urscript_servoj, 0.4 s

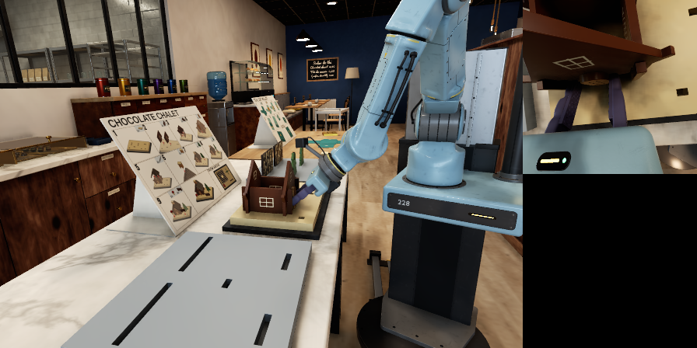R joints -8 40 -29 136 -139 35 -2, 449 -230 880, 26 -71 -66, -94 -35 1, 39. Torso joints 505. Base. Camera 1069 142 1132, -76 -59 -27, -61 79 -5
servoj([-0.1360, 0.6961, -0.4986, 2.3766, -2.4269, 0.6132, -0.0327])
rq_move(118)
set_torso([0.505])
set_base([0.000, 0.000, 0.0000])

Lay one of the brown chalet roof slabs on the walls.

servoj([-0.2237, 0.6434, -0.5494, 2.4101, -2.2970, 0.5871, -0.1022])
rq_move(154)
